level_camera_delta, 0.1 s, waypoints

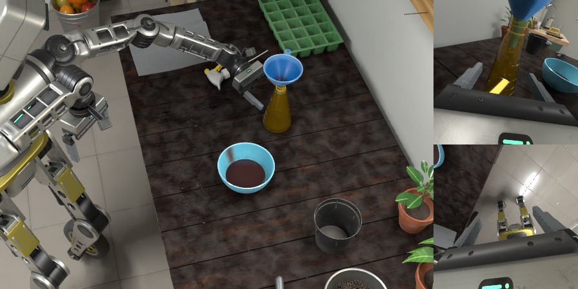R -311 1255 977, 0 100 0, -51 0 -86, 110. L 172 1537 1370, 69 19 -70, -72 -1 -70, 96. Camera 1638, 0 79 61, 100 0 0

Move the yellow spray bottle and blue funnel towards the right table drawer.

R500500500 L526506473501501500491
